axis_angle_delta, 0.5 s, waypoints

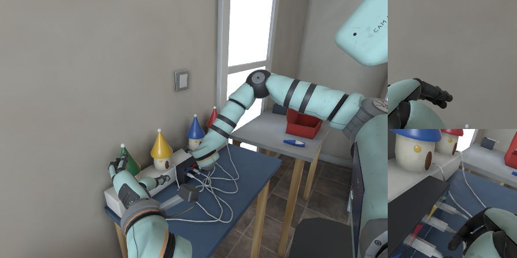R 564 -188 43, 45 0 -89, -15 -99 -8, 3, tips 14 27 90, 15 49 92, 6 37 54. L 478 170 300, 44 -87 -22, -86 -33 -40, 81, tips 13 10 103, 18 -89 104, 3 -89 105. Base. Camera 191 399 533, 53 -76 -39, -83 -56 -3

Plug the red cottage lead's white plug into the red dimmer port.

right position: -0.7 0.1 0.6; rotation: -0.20 0.87 -0.45 0.2; gripper: 0.2; thumb: 0.1 0.2 0.0; index: 0.0 0.0 0.0; middle: -0.1 0.0 0.8
base: 0.0 0.0 0.0
